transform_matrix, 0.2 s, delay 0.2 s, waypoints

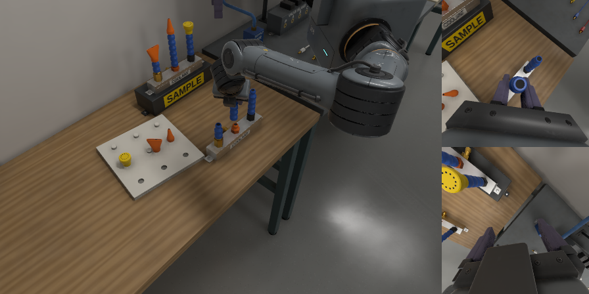R 380 -270 256, 0 0 -100, 0 -100 0, 94. L 371 133 168, -17 -55 -82, -96 30 0, 27. Base. Camera 489 891 804, -7 -67 -74, -99 11 -1
right matrix: 1.000 -0.001 0.000 0.380 -0.001 -1.000 0.001 -0.270 0.000 -0.001 -1.000 0.256; gripper: 0.094
left matrix: -0.244 -0.955 -0.167 0.371 -0.783 0.295 -0.548 0.133 0.573 -0.003 -0.820 0.168; gripper: 0.027
base: 0.000 0.000 0.000

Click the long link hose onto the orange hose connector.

right matrix: 1.000 0.000 0.000 0.381 0.000 -1.000 0.000 -0.270 0.000 0.000 -1.000 0.257
left matrix: -0.258 -0.950 -0.174 0.366 -0.778 0.311 -0.545 0.132 0.572 -0.005 -0.820 0.162; gripper: 0.014
